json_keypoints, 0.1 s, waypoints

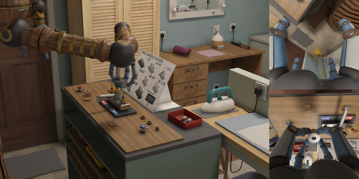R 625 -106 222, 0 0 -100, 71 70 0, 38, tips 0 -29 178, 28 0 178, 0 29 178, -29 0 178. L 343 487 283, 0 0 -100, 0 -100 0, 195, tips 0 110 179, 110 0 179, 0 -110 179, -110 0 179. Base. Camera -133 -1830 884, 40 85 -35, 90 -43 -1
{"right": {"points": [625.4, -105.7, 341.9, 604.6, -126.3, 222.0, 645.7, -85.7, 221.8], "thumb": [0.0, -28.8, 178.0], "index": [28.0, -0.4, 178.3], "middle": [0.2, 28.5, 178.5], "ring": [-29.5, -0.2, 178.4]}, "left": {"points": [343.0, 486.7, 402.7, 342.7, 378.9, 282.8, 342.6, 594.3, 282.6], "thumb": [0.0, 109.7, 178.8], "index": [109.8, 0.0, 178.8], "middle": [0.0, -109.8, 178.8], "ring": [-109.8, 0.0, 178.8]}, "base": [0.0, 0.0, 0.000]}

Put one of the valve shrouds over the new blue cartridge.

{"right": {"points": [643.4, -59.9, 337.5, 628.4, -74.9, 217.4, 659.6, -44.9, 217.5], "thumb": [0.0, -17.3, 172.6], "index": [11.2, -0.2, 169.9], "middle": [0.0, 10.6, 169.8], "ring": [-11.1, -0.2, 169.8]}, "left": {"points": [342.5, 486.2, 403.1, 342.4, 378.4, 283.2, 342.3, 593.8, 283.0]}, "base": [-0.7, -0.8, 0.000]}
